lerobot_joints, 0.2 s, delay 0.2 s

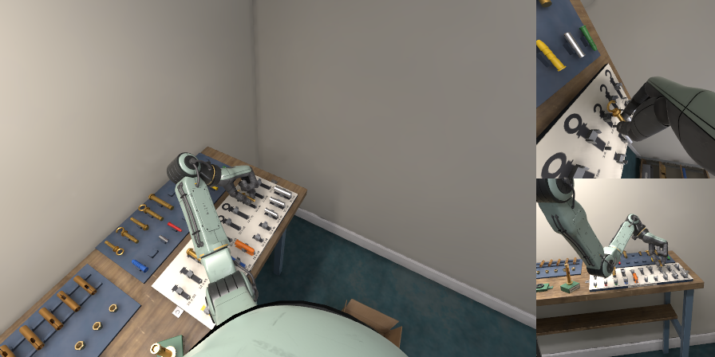R joints -41 27 89 -53 -108 27, 583 219 60, -11 -52 -85, 96 -29 5, 0, tips 20 43 149, 22 67 150, 8 54 77, -14 51 68. Torso joints 625. Base. Camera 105 21 752, 63 18 -76, 27 -96 0
{"j1.pos": -41.4, "j2.pos": 27.0, "j3.pos": 89.0, "j4.pos": -53.1, "j5.pos": -107.9, "j6.pos": 27.0, "grip.pos": 0, "thumb_x.pos": 20.2, "thumb_y.pos": 43.0, "thumb_z.pos": 148.5, "index_x.pos": 22.1, "index_y.pos": 67.4, "index_z.pos": 150.3, "middle_x.pos": 8.1, "middle_y.pos": 53.9, "middle_z.pos": 76.5, "ring_x.pos": -14.1, "ring_y.pos": 51.5, "ring_z.pos": 67.9, "t1.pos": 624.6, "forward.pos": 0.0, "left.pos": 0.0, "turn_left.pos": 0.0}

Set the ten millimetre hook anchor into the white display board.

{"j1.pos": -41.4, "j2.pos": 26.6, "j3.pos": 88.4, "j4.pos": -52.9, "j5.pos": -107.2, "j6.pos": 27.8, "grip.pos": 0, "thumb_x.pos": 21.4, "thumb_y.pos": 49.3, "thumb_z.pos": 146.7, "index_x.pos": 22.9, "index_y.pos": 61.6, "index_z.pos": 148.5, "middle_x.pos": 8.1, "middle_y.pos": 53.9, "middle_z.pos": 77.5, "ring_x.pos": -14.1, "ring_y.pos": 51.1, "ring_z.pos": 68.8, "t1.pos": 624.6, "forward.pos": 0.0, "left.pos": 0.0, "turn_left.pos": 0.0}
